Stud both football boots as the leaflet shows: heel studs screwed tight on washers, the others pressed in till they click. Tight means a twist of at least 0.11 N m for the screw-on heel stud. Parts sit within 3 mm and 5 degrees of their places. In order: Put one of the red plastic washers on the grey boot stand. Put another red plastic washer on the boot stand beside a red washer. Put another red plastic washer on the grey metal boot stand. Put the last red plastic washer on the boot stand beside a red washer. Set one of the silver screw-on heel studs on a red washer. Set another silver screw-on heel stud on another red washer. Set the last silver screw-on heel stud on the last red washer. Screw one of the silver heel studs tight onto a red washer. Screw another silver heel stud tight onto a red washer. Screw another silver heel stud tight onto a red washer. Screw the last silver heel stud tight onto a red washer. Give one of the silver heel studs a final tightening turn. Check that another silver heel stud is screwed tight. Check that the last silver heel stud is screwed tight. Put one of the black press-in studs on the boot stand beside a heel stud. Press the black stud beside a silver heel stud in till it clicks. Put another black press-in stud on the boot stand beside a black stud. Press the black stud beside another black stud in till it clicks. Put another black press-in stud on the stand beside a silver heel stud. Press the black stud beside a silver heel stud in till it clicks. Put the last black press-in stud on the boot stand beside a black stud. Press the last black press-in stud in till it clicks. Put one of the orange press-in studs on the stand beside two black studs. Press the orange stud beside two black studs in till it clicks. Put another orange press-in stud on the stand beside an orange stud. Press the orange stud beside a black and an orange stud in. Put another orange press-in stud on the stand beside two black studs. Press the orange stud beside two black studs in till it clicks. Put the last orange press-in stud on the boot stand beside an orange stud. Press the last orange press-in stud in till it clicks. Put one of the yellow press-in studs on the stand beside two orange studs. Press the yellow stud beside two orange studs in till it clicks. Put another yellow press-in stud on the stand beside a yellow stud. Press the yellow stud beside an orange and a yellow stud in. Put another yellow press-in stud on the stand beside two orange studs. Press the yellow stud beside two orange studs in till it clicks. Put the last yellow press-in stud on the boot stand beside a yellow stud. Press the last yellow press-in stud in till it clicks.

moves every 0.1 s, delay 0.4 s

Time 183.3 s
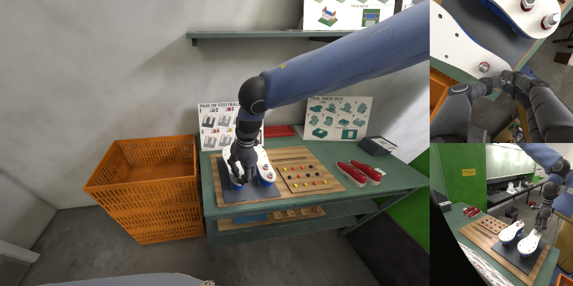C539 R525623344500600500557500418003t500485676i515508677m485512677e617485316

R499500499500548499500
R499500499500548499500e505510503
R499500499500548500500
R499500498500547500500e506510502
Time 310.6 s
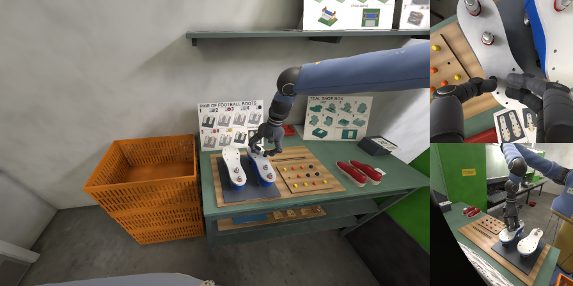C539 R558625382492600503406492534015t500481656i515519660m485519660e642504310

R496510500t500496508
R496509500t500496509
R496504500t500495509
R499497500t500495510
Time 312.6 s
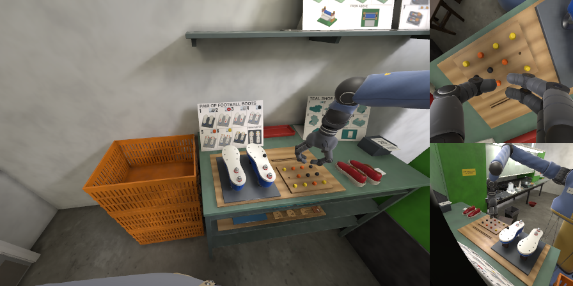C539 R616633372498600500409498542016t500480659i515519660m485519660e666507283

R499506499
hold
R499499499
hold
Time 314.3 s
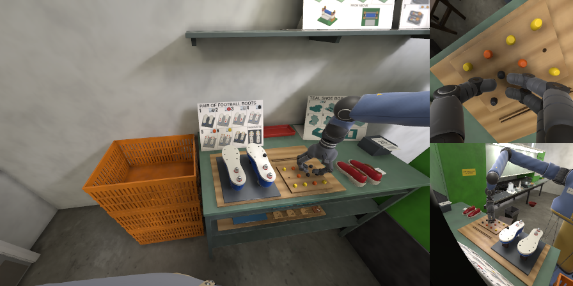C539 R622647371500600500410500544016t500480659i515519660m485519660e669516283

R498501499t500504500i500495500m500495500
Rt500499500i500499500m500495500
Rm500495500
Rm500495500
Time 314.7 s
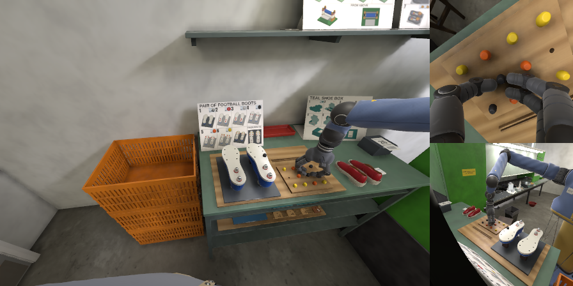C539 R621653371500600500410500544013t500482659i515517660m485517660e669520285

Rm500495500
Rt500502499i500498499m500500499
Rt500504498i500497498m500501499
R499499499t500505498i500496498m500499498
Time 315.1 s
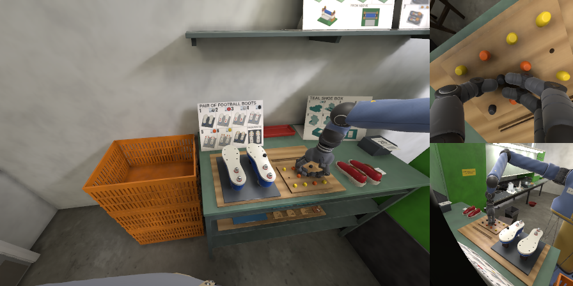C539 R621653371500600500410500544009t500482659i515516660m485511660e669520285

R499495499
R499489499i500495498
R498480500t500505498m500498500e498489498
R496473500
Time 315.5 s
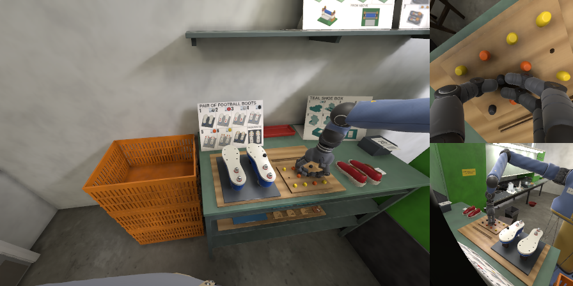C539 R621654371500600500410500544008t500482658i515516660m485510659e669520285

R489463501i500494498
R482456502
R472456504499501500500e486476507
R463461505
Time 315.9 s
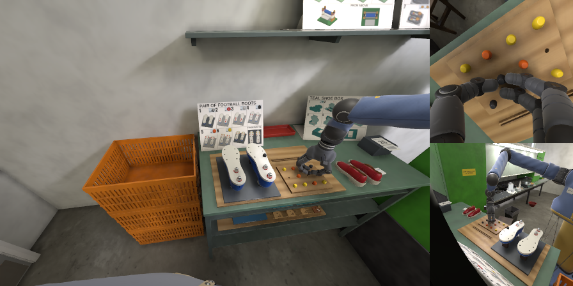C539 R621648371500600500410499544006t500483658i515516660m485507658e669518284

R455468506499501499500
R452474507500501500500
R450481507500501500500e478490523
R448486507500501500500e475491526
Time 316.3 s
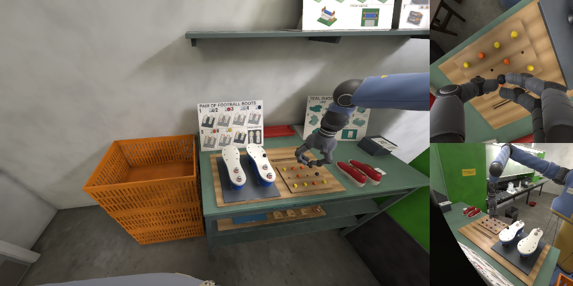C539 R612631372500600500411499545006t500483659i515516660m485507658e666508284

R446489507500501500500e473494528
R446491507e473497528
R446494508500501501500e472499528
R447496508e471501528
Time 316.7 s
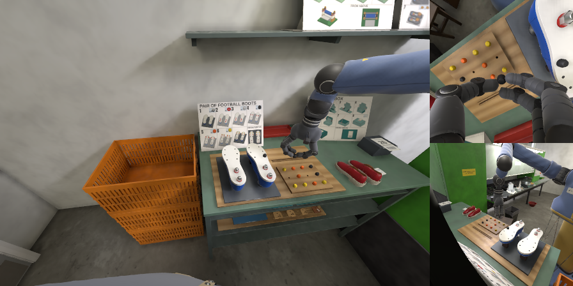C539 R592622375500600500411500546006t500483659i515516660m485507658e657502292

R451498506500501501500e473503526
R457501505e476504523
R466505504
R475508503500501500500
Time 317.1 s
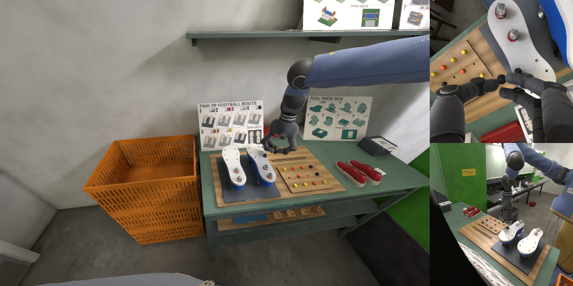C539 R570619379500600500412500548006t500483659i515516660m485507658e645498304

R487508501
R495507500
R499504499
R499501499
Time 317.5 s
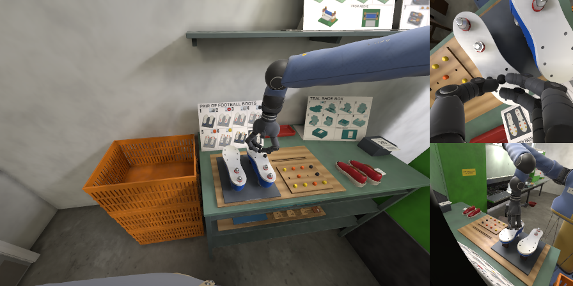C539 R554620381500600500412500548006t500483659i515516660m485507658e634499314

hold
hold
hold
hold
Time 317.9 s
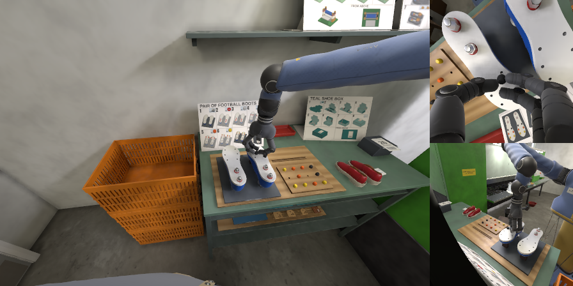C539 R551623381500600500413500549006t500483659i515516660m485507658e631501316

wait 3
R498502498
R498505497
R498506497
R499504498
R499503498
R499503499
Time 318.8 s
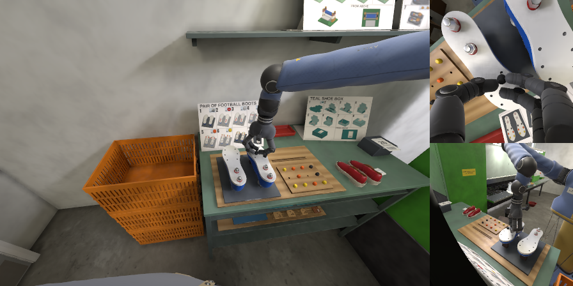C539 R551624381500600500413500549006t500483659i515516660m485507658e632502316

R498503499
R498503499
R499502499
hold
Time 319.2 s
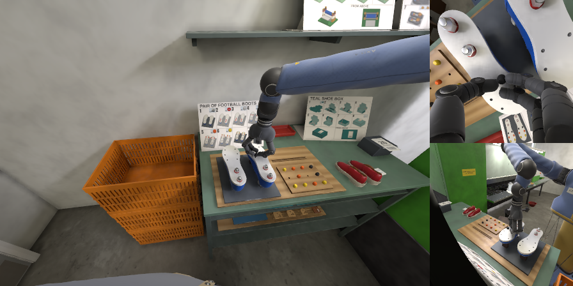C539 R551626380500600500413500549006t500483659i515516660m485507658e632503317

hold
R499500500t500503498i500495498
R499501500t500501499i500498499
Rt500499500i500501500m500501500
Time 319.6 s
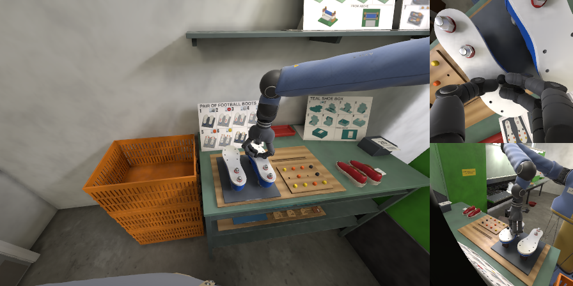C539 R551628380500600500413500549006t500483659i515516660m485507658e632504317

R499498499t500498500i500502500m500503500
R499493499501500501500t500496500i500504500m500504500
R498489499501500502500t500496500i500504500m500505500
R495488499502500503500t500498500i500502500m500507501e506496493
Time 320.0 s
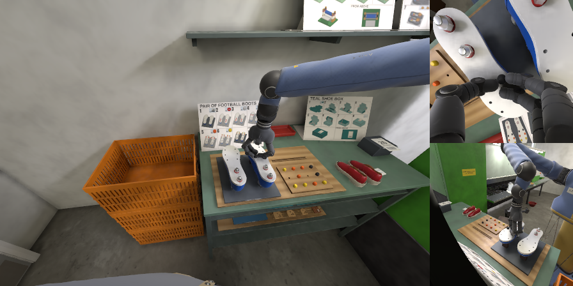C539 R551628380500600500413500549006t500483659i515516661m485507658e632505318

R490489500502499504500i500499500m500508501
R487493501502499504500
R486498501502500504500m500504501
R490504500
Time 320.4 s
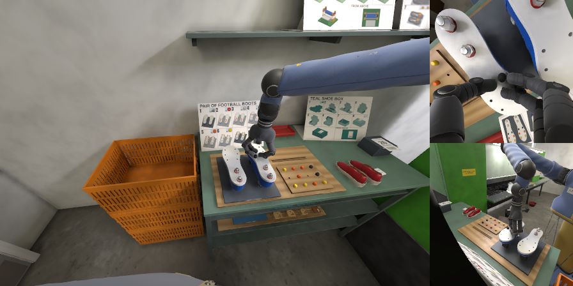C539 R551626380499600501413498549012t500480659i515520661m485510658e634504316

R496509500
R499512499
R499513499
R498512500t500499503
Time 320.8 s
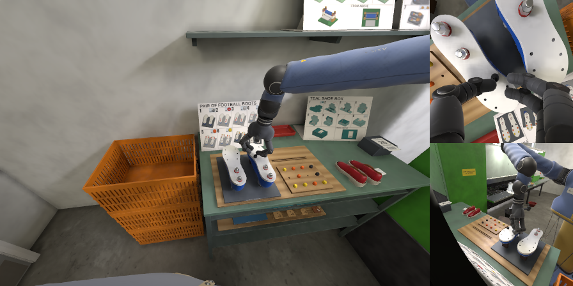C539 R547623381493600504413492548016t500479659i515519661m485517659e635504315

Rt500498505
Rt500497507
Rt500496508
Rt500496509
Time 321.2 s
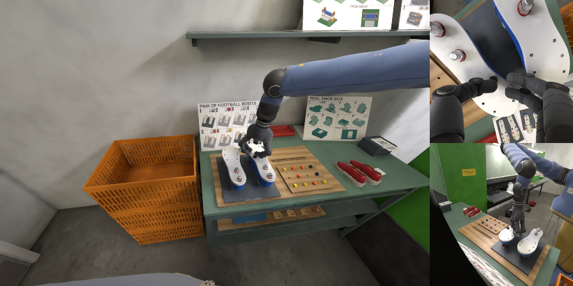C539 R546626381493600504413492549014t500482654i515519661m485518660e635506316

R497503501t500495509
R499497501t500495510
R511490501t500495509
R527485501t500495507e518492481
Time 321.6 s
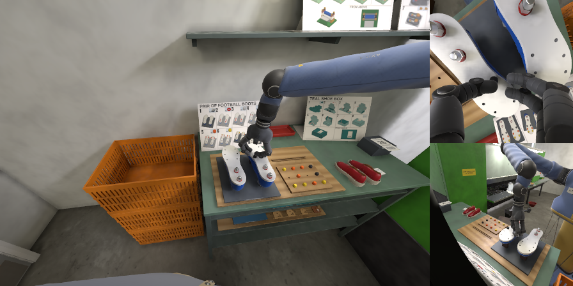C539 R546626381493600504413493549014t500482654i515519661m485518660e635506317

R542487501500500500500t500498501e524492476
R549492501500500499500t500502495e525498477
R552498501t500503494e524502478
R552501502499500498500
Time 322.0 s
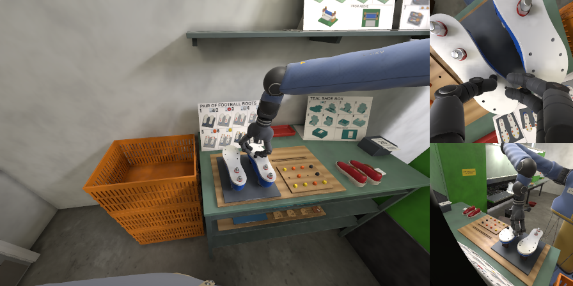C539 R548624381493600504413492549017t500479662i515519661m485518660e637505315

R552501503
R551502503499500498500e519504482
R552504502e517503483
R552505502500500498500
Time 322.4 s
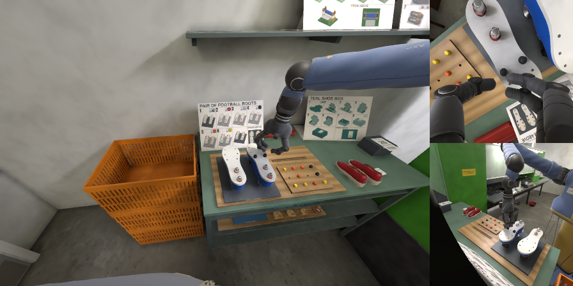C539 R568621382493600503413492549017t500479660i515519661m485518660e647502304

R551507502500500497500
R550510502499500497500
R550513503e510509492
R549517502499500498500e510510492
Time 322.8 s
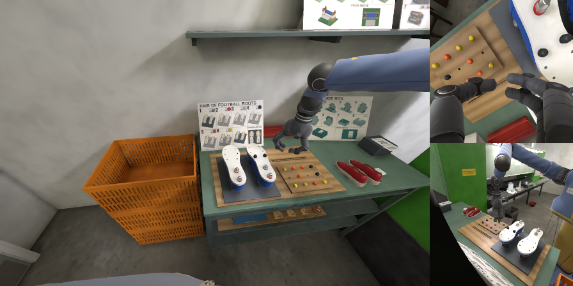C539 R591623383495600502413495548016t500480659i515519661m485518660e655504296

R545523501e510515495
R539529501500501498500e508519500
R528532502e506520503
R517531501500500498500
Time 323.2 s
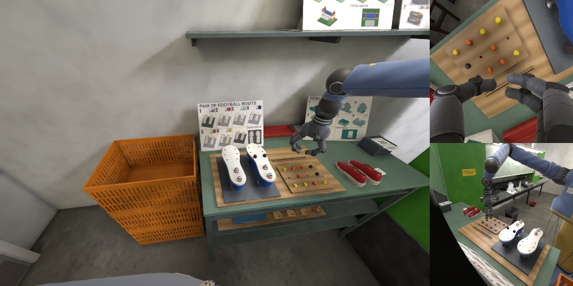C539 R613627385497600501412497548016t500480659i515519661m485518660e661507290

R506524499
R500514499
R499505499
R499501500
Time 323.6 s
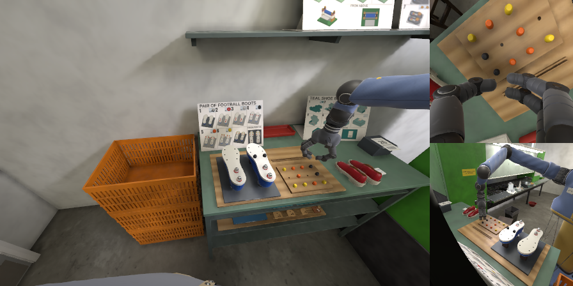C539 R631639386498600500413499549016t500480659i515519661m485518660e664513289

R499499500
hold
hold
R498507498
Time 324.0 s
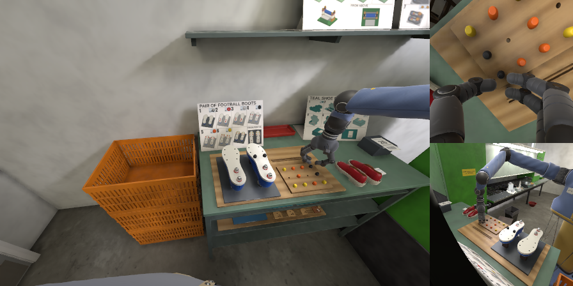C539 R633647385499600499413500549016t500480659i515519661m485518660e665518290

R498515497
R498515498
R499508499t500504500i500495500m500496500
R499503500t500505500i500494500m500495500
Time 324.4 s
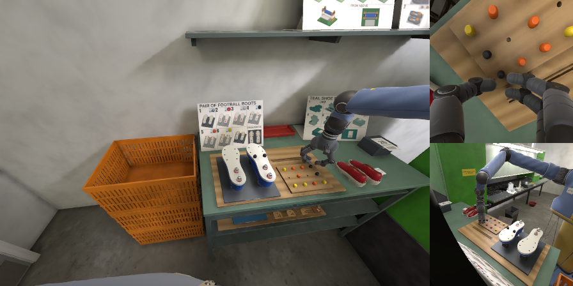C539 R633648386500600500413500549016t500480659i515519661m485518660e665518290

hold
R498499499t500499500i500499499m500495500
Rm500495500
Ri500500499m500495500
